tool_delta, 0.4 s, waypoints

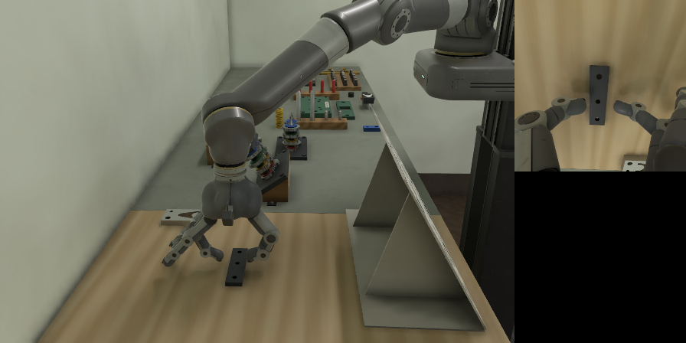R -58 529 833, 0 100 0, -100 0 8, 43, tips 0 -34 158, 30 124 157, 0 32 160, -30 125 157. Base. Camera 552, -1 38 92, 100 3 0

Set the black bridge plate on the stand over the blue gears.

R501499510500500500490t500506500i500500500m500495500r500500500 B500500500
